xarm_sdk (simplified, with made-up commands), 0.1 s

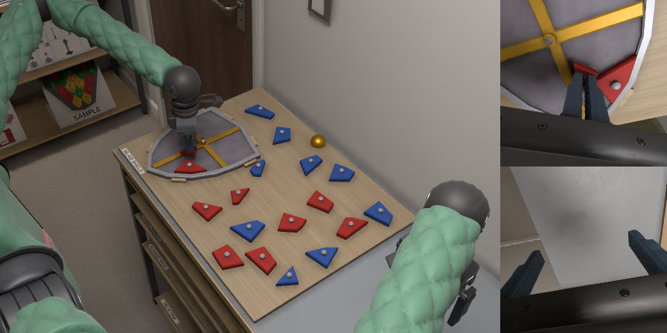R 622 -582 272, 0 0 -100, 0 100 0, 110. L 604 174 64, 0 0 -100, -52 -85 0, 6. Base. Camera 82 -834 1084, 42 58 -70, 81 -59 -1
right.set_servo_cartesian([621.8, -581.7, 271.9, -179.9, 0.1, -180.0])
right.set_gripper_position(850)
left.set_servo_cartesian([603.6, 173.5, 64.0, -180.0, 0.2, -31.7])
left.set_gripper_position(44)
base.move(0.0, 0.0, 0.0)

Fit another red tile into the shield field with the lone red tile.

right.set_servo_cartesian([621.7, -581.4, 272.1, -179.9, 0.1, -180.0])
left.set_servo_cartesian([602.8, 174.0, 57.9, -180.0, 0.2, -31.7])
left.set_gripper_position(0)
